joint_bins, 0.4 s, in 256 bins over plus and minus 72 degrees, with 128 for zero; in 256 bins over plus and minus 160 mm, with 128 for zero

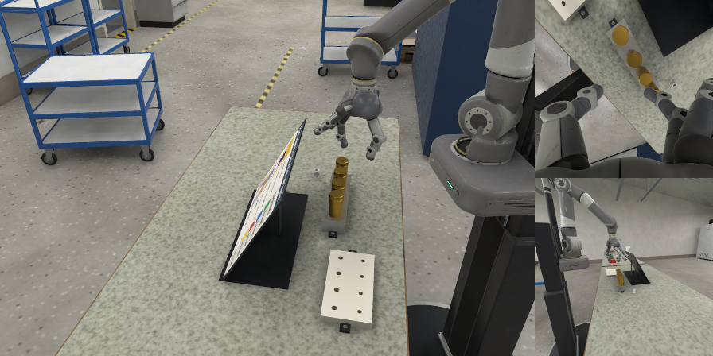R joints 49 -6 29 139 -10 53 15, 360 -100 230, 1 0 -100, 63 -78 1, 70, tips 0 -48 176, 30 124 157, 0 45 178, -30 125 157. Torso joints 857. Base. Camera 652 1032 854, -3 -84 -54, -100 5 -2

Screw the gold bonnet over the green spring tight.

133 121 128 132 132 131 119 118 128 128 128 128 128 128 128 128 128 128 128 128 128 128 128 128
